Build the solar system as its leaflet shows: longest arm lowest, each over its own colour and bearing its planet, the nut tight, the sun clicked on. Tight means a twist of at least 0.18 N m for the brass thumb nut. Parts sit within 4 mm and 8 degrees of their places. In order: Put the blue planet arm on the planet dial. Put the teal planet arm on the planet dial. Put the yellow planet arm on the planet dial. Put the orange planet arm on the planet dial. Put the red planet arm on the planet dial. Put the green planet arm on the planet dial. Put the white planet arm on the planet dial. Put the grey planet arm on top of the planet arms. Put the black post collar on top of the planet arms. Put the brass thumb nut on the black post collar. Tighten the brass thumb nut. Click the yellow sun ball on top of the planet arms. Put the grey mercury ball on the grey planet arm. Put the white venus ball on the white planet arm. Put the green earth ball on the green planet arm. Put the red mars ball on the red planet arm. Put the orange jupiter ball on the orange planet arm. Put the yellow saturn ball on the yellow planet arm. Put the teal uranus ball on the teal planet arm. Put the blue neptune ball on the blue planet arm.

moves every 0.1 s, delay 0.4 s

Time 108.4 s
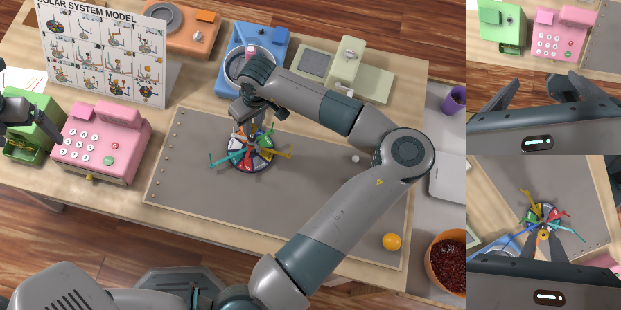C568 R508755370500600500420500440028e576682318 L373724346500600500600500504128e299676309

R500504499
R501509499
R501512499
R501510499
R500509499
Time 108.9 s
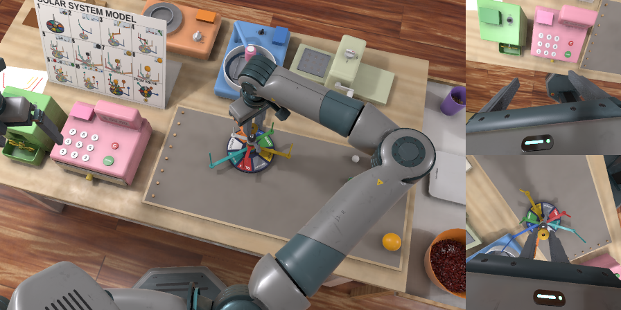C568 R508755370500600500420500440028e576682318 L373724346500600500600500504128e299676309

R500509498
R499511499
R500513499
R500513499
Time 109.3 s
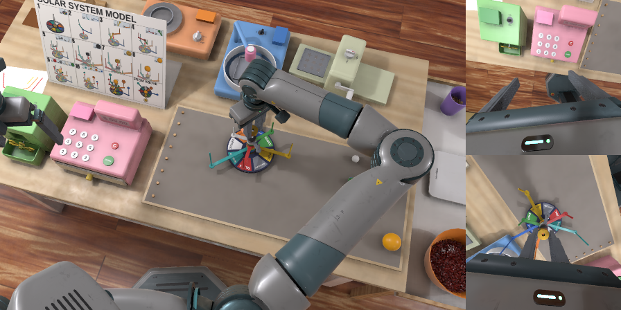C568 R509759370500600500420500440028e577683318 L373724346500600500600500504128e299676309

R500510499
R500506499
hold
hold
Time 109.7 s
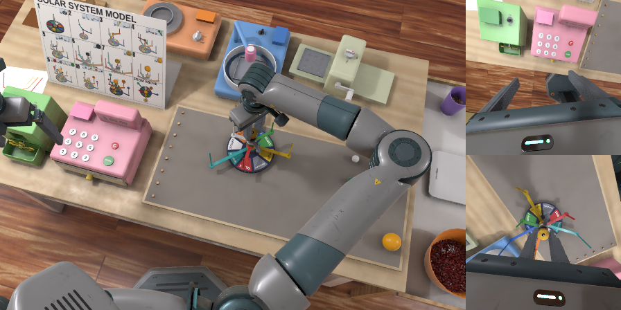C568 R508763370500600500420500440028e577685319 L373724346500600500600500504128e299676309

R501500499500523500500e499497501
R501500499500547500500
R501500499500565500500
R501500499500571500500e496497503
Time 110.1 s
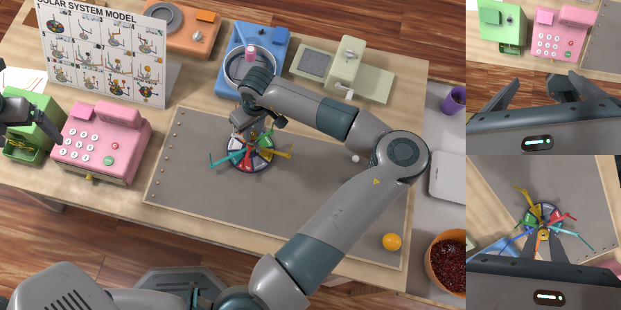C568 R508765369500600500420500440028e577687319 L373724346500600500600500504128e299676309

R501500499499572500500
R501500499499572500500
R501500499500572500500e497496502
R501500499500572500500
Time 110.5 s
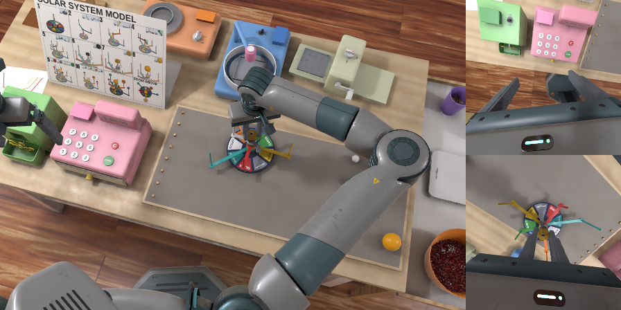C568 R508765369500600500401500488028e577686319 L373724346500600500600500504128e299676309

R501500499500572500500
R501500499500572500500
R501500499500572500500e498498502
R501500499500572500500
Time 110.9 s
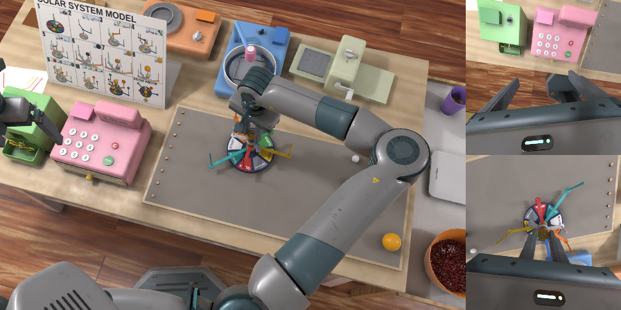C568 R508765370500600500426500567028e576685319 L373724346500600500600500504128e299676309

R501500499500572500500e497494502
R501500499500572500500
R501500499500572500500
R501500498499572501500e498497501
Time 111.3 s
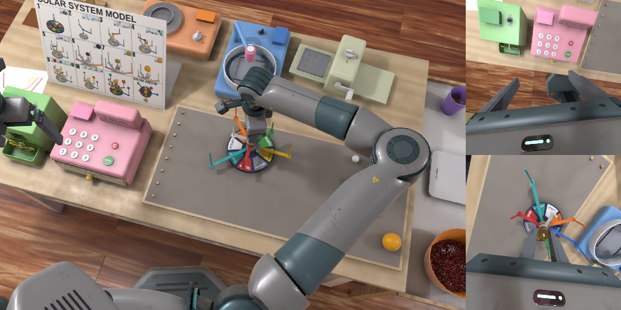C568 R508765370500600500501500600028e576684319 L373724346500600500600500504128e299676309

R501500498500571501500
R501500498500571501500
R501500498500572500500e497496502
R501500498499572500500
